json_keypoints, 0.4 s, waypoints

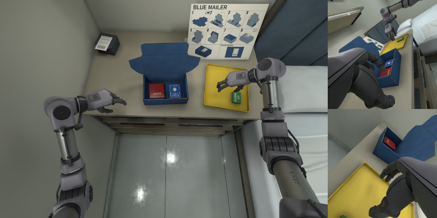R 536 -406 895, 8 -2 -100, 28 96 0, 71, tips 15 4 124, 24 89 125, 5 90 125, -11 40 66, -27 38 60. L 491 166 974, 11 -32 -94, -32 89 -34, 40, tips 15 -9 124, 24 -84 126, 5 -43 74, -11 -40 66, -27 -38 59. Base. Head -9 69. Camera 215 -8 1576, 36 -5 -93, -15 -99 0
{"right": {"points": [526.7, -403.3, 1014.3, 523.2, -449.2, 894.6, 548.4, -362.1, 894.8], "thumb": [15.0, 3.8, 124.5], "index": [24.4, 89.4, 125.2], "middle": [5.0, 89.6, 125.4], "ring": [-11.3, 39.7, 66.2], "little": [-27.1, 37.7, 59.5]}, "left": {"points": [477.9, 204.1, 1086.9, 481.9, 192.3, 963.9, 500.8, 139.3, 984.1], "thumb": [15.2, -8.5, 124.2], "index": [23.8, -83.6, 125.7], "middle": [5.0, -43.2, 73.8], "ring": [-11.3, -40.0, 66.1], "little": [-27.1, -38.0, 59.2]}, "base": [0.0, 0.0, 0.000], "head": [-0.150, 1.200]}

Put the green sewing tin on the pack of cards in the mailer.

{"right": {"points": [502.4, -484.9, 989.4, 499.2, -531.5, 869.8, 529.0, -445.5, 870.2], "thumb": [14.9, 5.4, 124.5], "index": [24.3, 87.5, 125.2], "middle": [5.0, 88.1, 125.4], "ring": [-11.4, 39.7, 65.9], "little": [-27.1, 37.7, 59.6]}, "left": {"points": [478.0, 203.8, 1086.9, 481.9, 192.1, 963.8, 500.9, 139.0, 984.0], "thumb": [15.3, -8.3, 124.1], "index": [23.9, -83.8, 125.7], "middle": [5.0, -43.4, 73.6], "ring": [-11.5, -39.7, 65.6], "little": [-27.2, -38.0, 59.3]}, "base": [0.0, 0.1, 0.000], "head": [-0.149, 1.200]}
